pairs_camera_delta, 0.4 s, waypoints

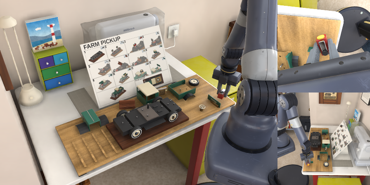R 388 2 1235, 0 79 61, 80 37 -48, 24. Camera 822, 0 -79 -61

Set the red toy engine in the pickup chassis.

position x=-133 y=-2 z=-66 rotation rx=+0.0 ry=+8.2 rz=+6.7 grip=-12
